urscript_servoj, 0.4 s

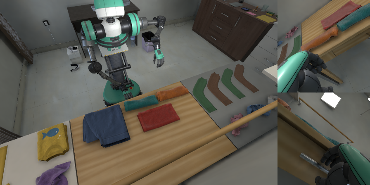R joints 58 11 -117 60 -49 -85 139, 586 -32 716, 90 2 -43, 43 0 90, 36, tips 15 22 125, 21 72 125, 4 73 125, -13 73 122, -28 75 109. L joints -44 81 47 139 58 -62 52, 414 288 921, 1 -9 -100, -100 -4 0, 46, tips 15 -16 125, 21 -77 125, 4 -77 125, -13 -77 121, -27 -80 109. Torso joints 228. Base. Camera 1221 -254 1738, -55 25 -80, 40 92 1
servoj([1.0203, 0.1872, -2.0485, 1.0460, -0.8576, -1.4765, 2.4260]) # right
rq_move(160) # right
set_thumb([0.015, 0.022, 0.125]) # right
set_index([0.021, 0.072, 0.125]) # right
set_middle([0.004, 0.073, 0.125]) # right
set_ring([-0.013, 0.073, 0.122]) # right
set_little([-0.028, 0.075, 0.109]) # right
servoj([-0.7662, 1.4118, 0.8225, 2.4228, 1.0037, -1.0782, 0.9123]) # left
rq_move(133) # left
set_thumb([0.015, -0.016, 0.125]) # left
set_index([0.021, -0.077, 0.125]) # left
set_middle([0.004, -0.077, 0.125]) # left
set_ring([-0.013, -0.077, 0.121]) # left
set_little([-0.027, -0.080, 0.109]) # left
set_torso([0.228])
set_base([0.000, 0.000, 0.0000])

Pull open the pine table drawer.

servoj([1.0191, 0.1832, -2.0504, 1.0386, -0.8600, -1.4774, 2.4233]) # right
rq_move(187) # right
set_thumb([0.015, 0.028, 0.125]) # right
set_index([0.021, 0.068, 0.125]) # right
set_middle([0.004, 0.068, 0.125]) # right
set_ring([-0.013, 0.068, 0.122]) # right
set_little([-0.028, 0.070, 0.109]) # right
rq_move(132) # left
set_middle([0.004, -0.078, 0.125]) # left
set_ring([-0.012, -0.077, 0.122]) # left
set_base([0.000, 0.000, 0.0001])
